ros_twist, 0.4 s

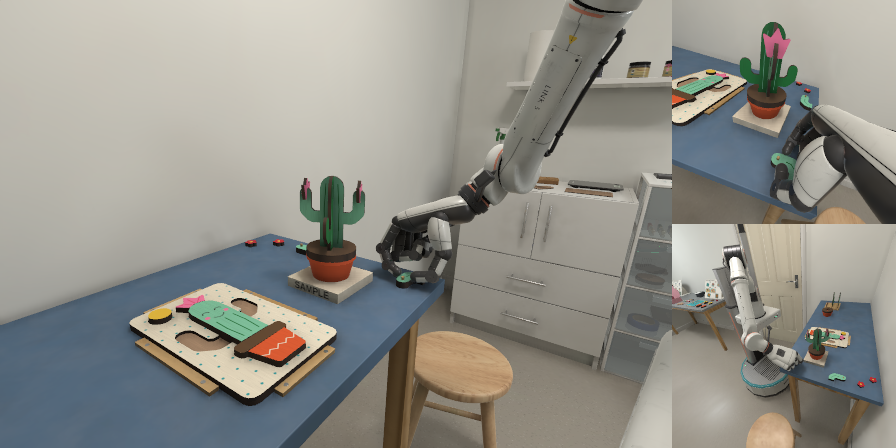R 567 -188 9, -3 40 -92, 98 18 4, 8, tips 24 44 155, 25 84 157, 9 62 91, -14 58 81, -31 59 74. Base. Camera 178 367 319, 70 -66 -28, -68 -73 2

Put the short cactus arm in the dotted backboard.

twist: {linear: {x: 0.001, y: 0.000, z: 0.046}, angular: {x: 0.00, y: 0.00, z: 0.00}}
gripper: {position: 0.000}
thumb: {thumb_x: 0.000, thumb_y: 0.000, thumb_z: 0.000}
index: {index_x: 0.000, index_y: 0.000, index_z: 0.000}
middle: {middle_x: 0.000, middle_y: 0.003, middle_z: -0.003}
ring: {ring_x: 0.001, ring_y: 0.002, ring_z: -0.002}
little: {little_x: 0.000, little_y: 0.000, little_z: 0.000}
cmd_vel: {linear: {x: 0.000, y: 0.000}, angular: {z: 0.000}}
